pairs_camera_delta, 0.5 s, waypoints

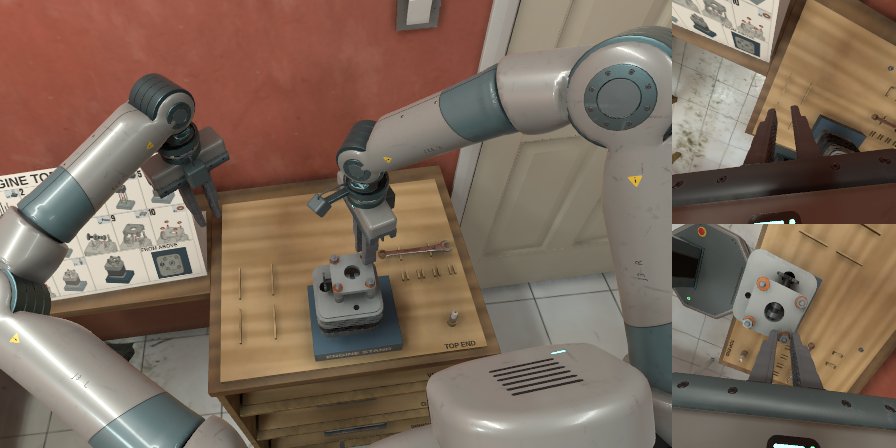R 54 50 928, 4 59 81, -39 -73 56, 20. L -235 -18 931, 4 59 81, 77 -53 34, 22. Base. Camera 1017, -4 -59 -81

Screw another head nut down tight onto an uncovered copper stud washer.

R: position x=+0 y=+0 z=+0 rotation rx=-2.7 ry=-42.1 rz=-58.1 | L: position x=-1 y=+0 z=+0 | base forward=+0 left=+0 turn_left=+0.0
